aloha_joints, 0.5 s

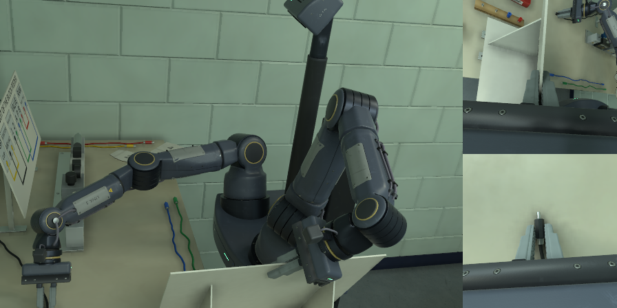R joints -9 97 58 22 130 -63 -62, 663 157 866, 5 56 -83, 100 -8 0, 13. L joints 34 -7 -39 91 31 93 111, 241 489 1202, 56 -43 -71, -3 -87 50, 3. Torso joints 564. Base. Camera 599 1181 1788, -30 -85 -42, -95 29 10
[0.589, -0.130, -0.683, 1.585, 0.539, 1.627, 1.939, 0.03, -0.164, 1.694, 1.005, 0.380, 2.277, -1.100, -1.078, 0.12, 0.564, 0.000, 0.000, 0.000]

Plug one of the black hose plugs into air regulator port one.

[0.590, -0.129, -0.686, 1.583, 0.541, 1.633, 1.938, 0.00, -0.174, 1.411, 0.916, 0.853, 2.204, -0.975, -0.538, 0.00, 0.565, 0.000, 0.000, 0.000]
